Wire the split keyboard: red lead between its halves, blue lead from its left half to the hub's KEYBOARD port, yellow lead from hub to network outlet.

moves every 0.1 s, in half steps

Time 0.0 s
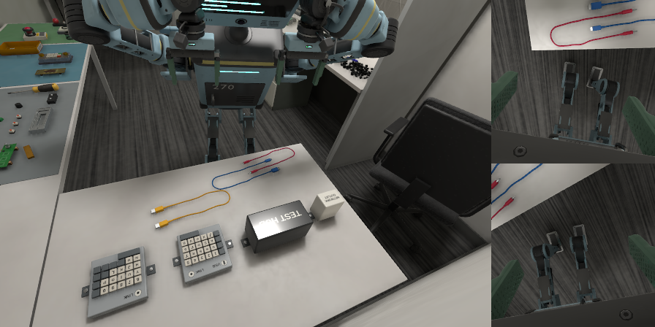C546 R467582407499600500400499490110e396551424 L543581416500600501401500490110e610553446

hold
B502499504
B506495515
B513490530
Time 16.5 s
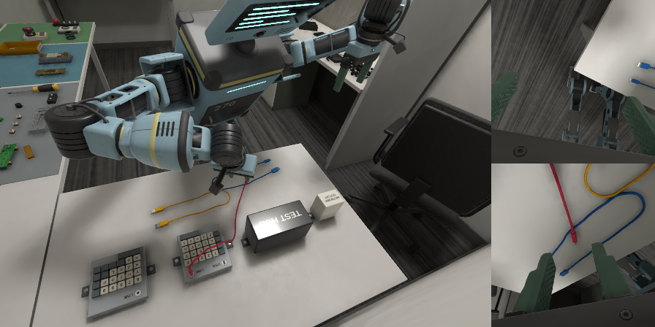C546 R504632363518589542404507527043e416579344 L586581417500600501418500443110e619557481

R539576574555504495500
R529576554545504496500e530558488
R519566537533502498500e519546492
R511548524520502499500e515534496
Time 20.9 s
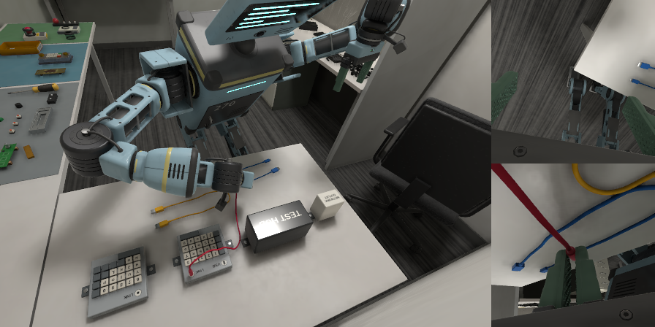C546 R502646371518577561402507521007e416590343 L587581417499600501418500443110e619557481

R456476436467494490500
R454480432465494489500
R455482430465494489500
R453484429465494491500e449488524
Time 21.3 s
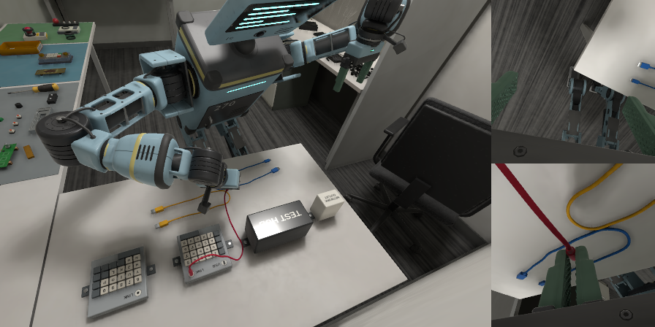C546 R493642357523588541403519513007e404588348 L587581417499600501418500443110e619557481

R455484430465492493500e452488526
R455486430465492493500
R455488430464494495500
R453488429464494495500
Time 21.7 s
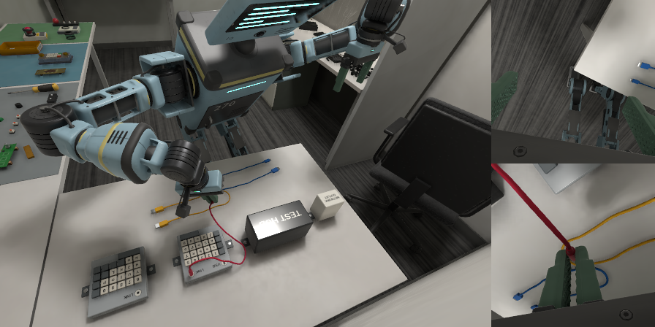C546 R483639342526595518403526502007e394587354 L587581417499600501418500443110e619557481

R453490429464492497500
R453490429464492497500
R455490430464494497500
R453492427464494499500
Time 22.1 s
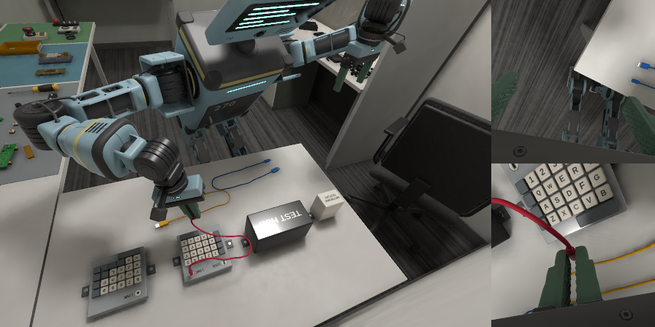C546 R472637327527596494404527490007e386589360 L587581417499600501418500443110e619557481

R453494427462492501500
R453494429462492501500
R453494429464494501500
R453496429463494503500
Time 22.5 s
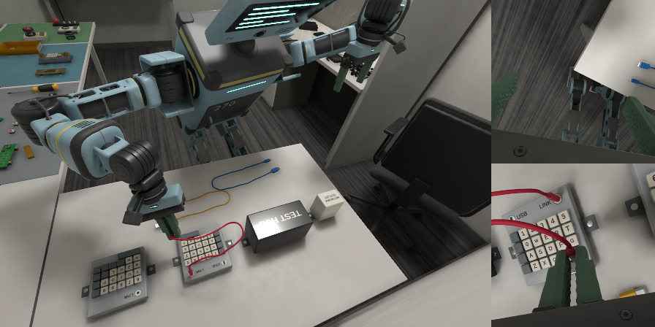C546 R462635312527591470405521477007e380591366 L586581417499600501418500443110e619557481

R453498427463494505500
R453498427465494506500
R455500430465496506500
R458506436467496506500
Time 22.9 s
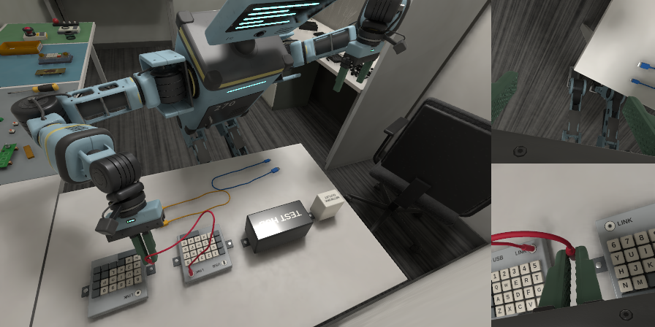C546 R452635296526581448405510469007e375593371 L587581417499600501418500443110e619557481

R461514443469496506500
R471518456477498505500
R480522471486500502500
R490522487492500501500
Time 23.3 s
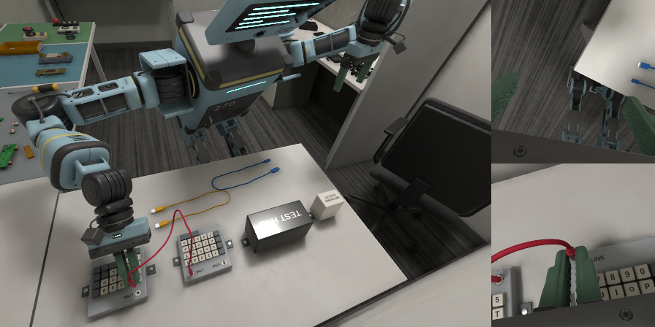C546 R445639287524572435406501466007e374594373 L586581417499600501418500443110e619557481

R497516496
hold
hold
hold
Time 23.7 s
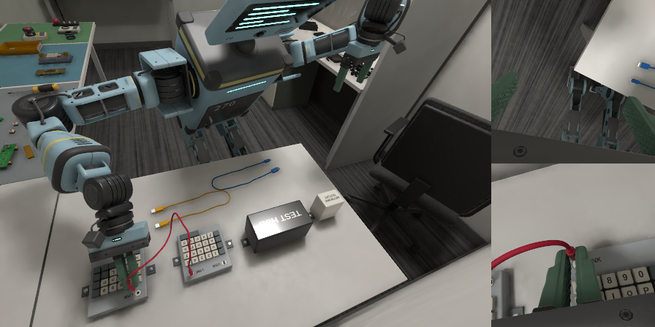C546 R445641286524571434406500466007e374594373 L587581417499600501418500443110e619557481

R500506498
R502512498
R502518500
R502520500
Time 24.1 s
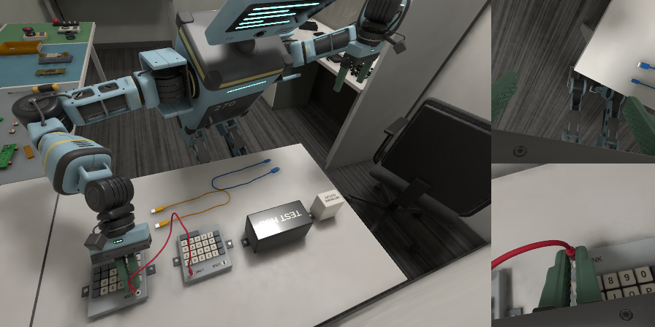C546 R445643286524571434406500466007e374594373 L587581417499600501418500443110e619557481

R500520500
R500518500
R500514500
R500512500
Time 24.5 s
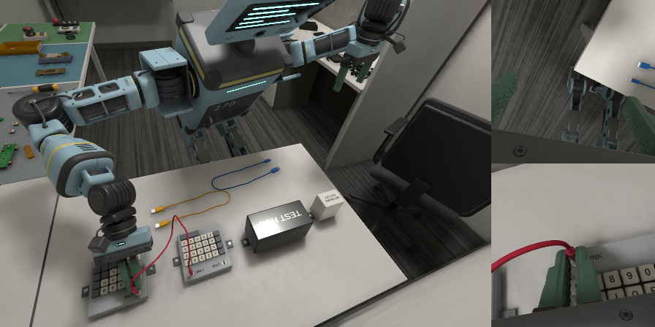C546 R445646286524571434406500466007e374594372 L586581418500600501418500443110e619557481

R500516500
R500518500504500501500
hold
hold
R500508500
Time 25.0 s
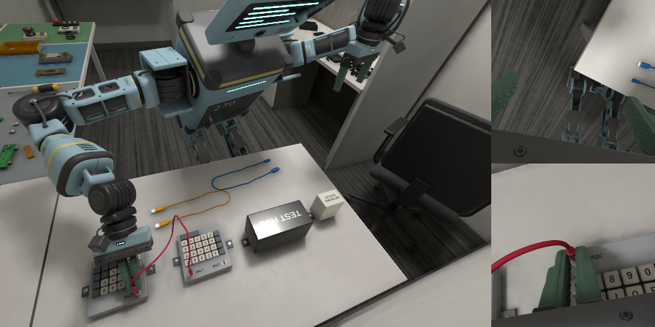C546 R445646286524570433406500466007e374594373 L586581418499600501418500443110e619557481

R500500500
R500498502502500500500
R500498502
R500502502
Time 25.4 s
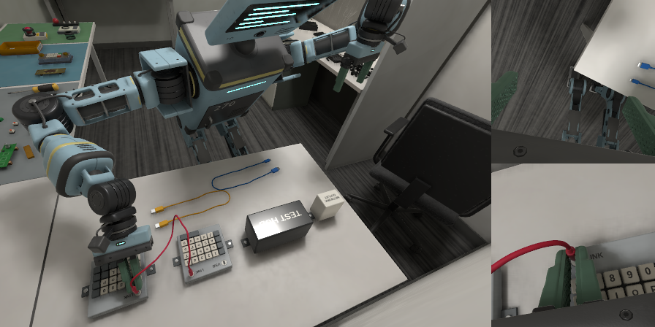C546 R445646286524571434406500466007e374594373 L587581417499600501418500443110e619557481

R500506502
R500508500
R500508500
R500508500502500500500
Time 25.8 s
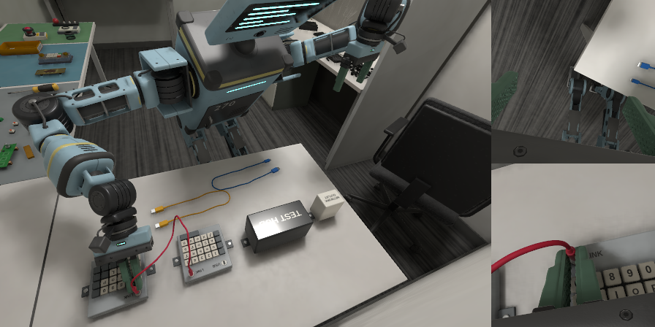C546 R445647287524571434406500466007e374594373 L586581417500600501418500443110e619557481

R500508500
R500506500
hold
hold
R500508500504500502500
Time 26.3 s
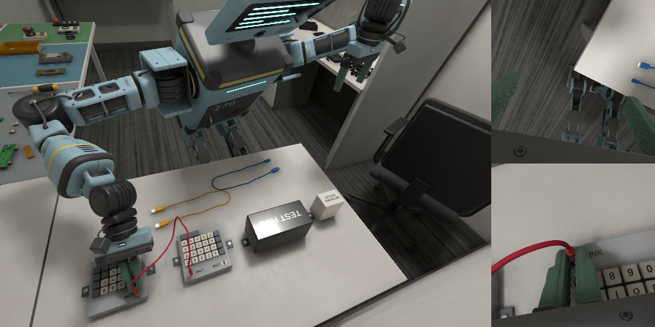C546 R445648287524571434406500466007e374594372 L586581417500600501418500443110e619557481

R500514500506500503500
R500518500508500503500
R500522500510500503500
R500522500510500503500
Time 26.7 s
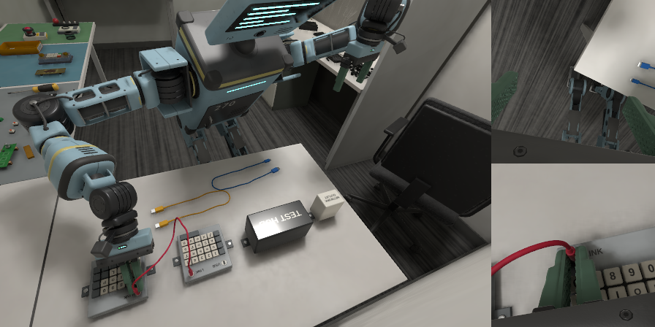C546 R445649286523574437406500466007e375594371 L586581418500600501418500443110e619557481

R500526500512500504500
R500528500
hold
R500528500
hold
R500526500
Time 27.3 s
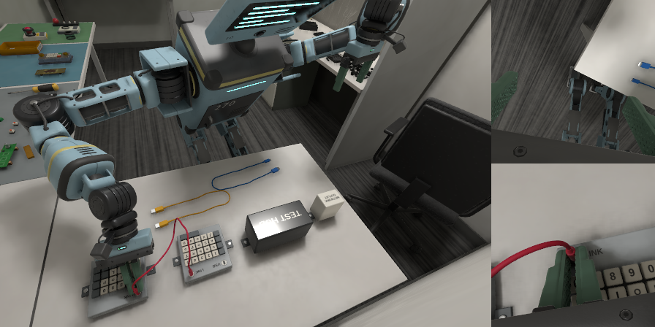C546 R445649286522575438406500466007e376594370 L587581418499600500418500443110e619557481

R500520500
R500514500506500501500
R500508500504500501500
R500502500502500500500
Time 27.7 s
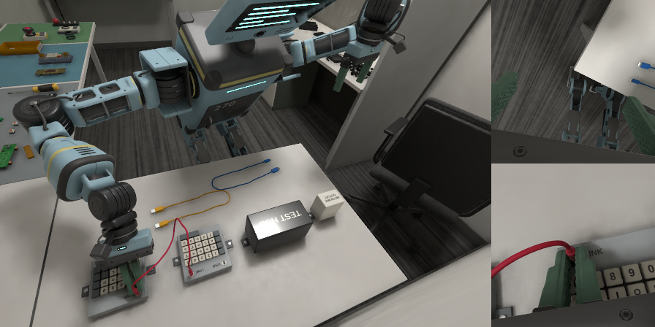C546 R445649286522576439406500466007e376594371 L587581418499600501418500443110e619557481

R500500500
hold
hold
R502500500500500500520
hold
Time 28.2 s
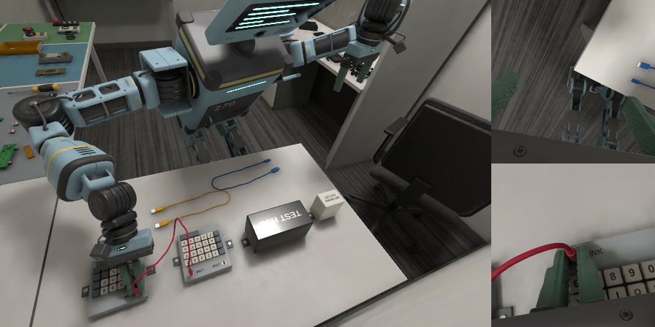C546 R445649286522576438406500466017e376594371 L586581417500600501418500443110e619557481

R500500500
hold
R498496502
R498492504
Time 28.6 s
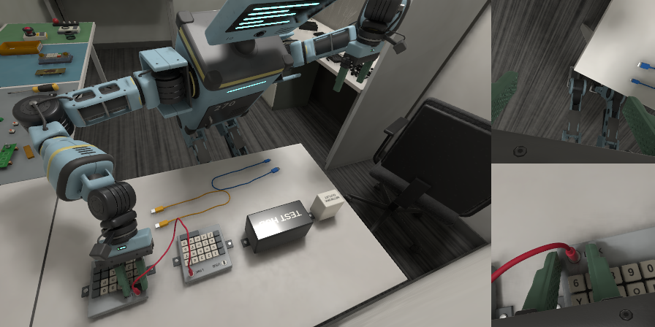C546 R445649287522576439406500466027e376594371 L586581417500600501418500443110e619557481

R497484510
R496474516
R493462523502500500500
R494454528502500498500
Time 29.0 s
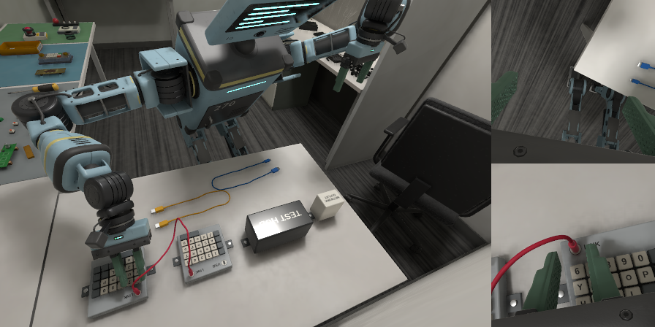C546 R444642290522576439406501466027e373594374 L586581417499600501418500443110e619557481

R502450533507504495500
R513448538511508491500
R531448544516510486503
R544450552520512482500
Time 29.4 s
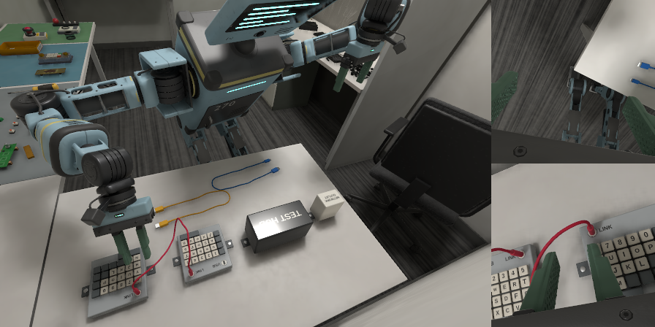C546 R448631299525579445404511473030e372593376 L587581417499600501418500443110e619557481

R555456558525514481500
R560466562527516481500
R562474565527518481500
R564480567526518483500
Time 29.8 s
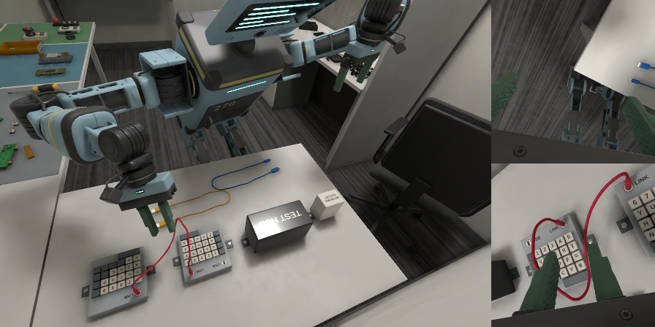C546 R461624312531585457405529489030e375592371 L587581417500600501418500443110e619557481

R566486567526516483503
R566490569526516483500
R566494569528518485500e530486470 Le500500500
R566496569528518485500
